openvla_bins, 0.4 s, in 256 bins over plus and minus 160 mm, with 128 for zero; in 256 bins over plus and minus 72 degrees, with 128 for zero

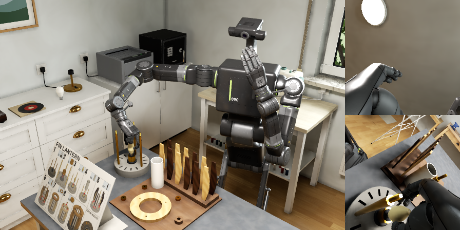R -206 149 1754, -9 90 42, 84 30 -45, 38, tips 14 20 124, 23 73 125, 6 73 125, -10 42 58, -22 41 53. L 328 -245 1477, -34 -81 47, 22 42 88, 96, tips 15 12 123, 21 -106 124, 4 -106 125, -13 -107 122, -28 -104 102. Base. Camera 1885, 0 -90 -44

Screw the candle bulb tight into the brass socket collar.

128 128 129 128 111 119 107 127 129 129 128 128 128 128 128 128 128 127 132 128 127 132 128 128 128 128 128 128 255 128 128 128 128 128 128 128 128 128 128 128 128 128 128 128 128 128 128
